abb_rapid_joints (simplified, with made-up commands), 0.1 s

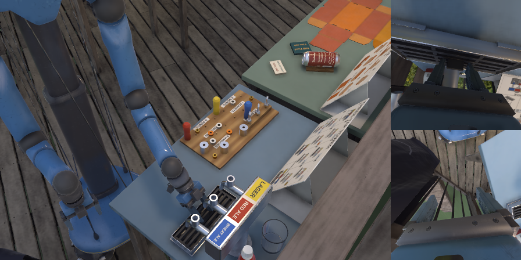R joints -7 9 104 0 -113 7, 478 -165 149, 0 0 -100, 0 100 0, 94. L joints -6 14 70 -21 -47 33, 650 218 51, 62 20 -76, -31 95 0, 49. Torso joints 833. Base. Camera 1244 -154 1341, -56 33 -76, 54 84 -4
T_ROB_R: MoveAbsJ [-7.3,9.1,103.8,0.0,-112.9,7.3], v10, fine, tool0;
T_ROB_R: g_MoveTo 94.0;
T_ROB_L: MoveAbsJ [-5.7,13.8,69.9,-20.7,-47.4,32.9], v10, fine, tool0;
T_ROB_L: g_MoveTo 49.2;
Set_torso [832.8];
Set_base [0.0,0.0,0.0];

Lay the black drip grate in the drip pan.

T_ROB_R: MoveAbsJ [-7.3,9.0,103.9,0.0,-112.9,7.3], v10, fine, tool0;
T_ROB_L: MoveAbsJ [-4.7,11.8,76.8,-18.2,-52.6,29.2], v300, fine, tool0;
